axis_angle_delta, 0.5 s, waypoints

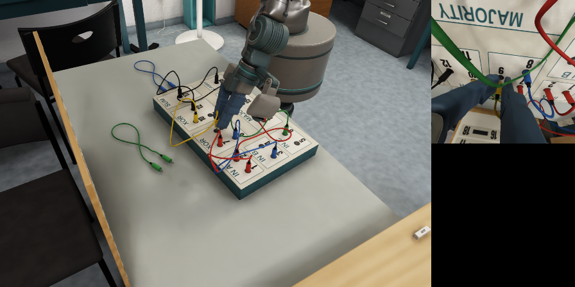R 487 448 835, 45 6 -89, -8 100 3, 10. Base. Camera 759 1055 1402, -28 -66 -70, -93 36 3

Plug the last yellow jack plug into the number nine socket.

position: 0.0 0.0 -1.1; rotation: -0.96 -0.28 -0.03 0.5; gripper: 0.0
base: 0.0 0.0 0.0
